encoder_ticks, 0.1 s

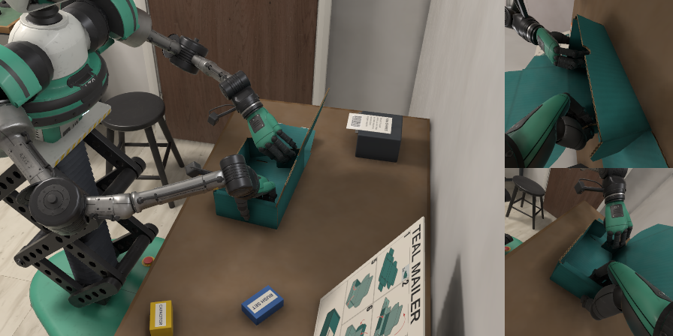R joints 66 30 -55 73 89 -78 -58, 556 -88 29, -1 -1 -100, 0 100 -1, 12, tips 16 38 122, 22 64 126, 4 65 125, -12 64 121, -27 63 109. L joints 40 41 -43 110 32 -54 -28, 576 120 39, 60 24 -77, -40 92 -2, 0, tips 10 -39 123, 22 -49 125, 4 -52 124, -13 -54 121, -27 -49 109. Torso joints 227. Base. Camera 870 -900 861, -27 73 -63, 94 33 -2
2804,2388,1420,2883,3066,1163,1385,12,16,38,122,22,64,126,4,65,125,-12,64,121,-27,63,109,2507,2512,1557,3305,2410,1433,1725,0,10,-39,123,22,-49,125,4,-52,124,-13,-54,121,-27,-49,109,227,0,0,2048

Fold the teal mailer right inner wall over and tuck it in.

2808,2380,1418,2875,3066,1164,1385,0,19,64,109,20,44,119,5,60,123,-12,63,121,-28,64,109,2510,2514,1552,3286,2437,1441,1705,0,12,-48,120,21,-44,123,4,-49,123,-12,-53,120,-27,-50,109,226,0,0,2048
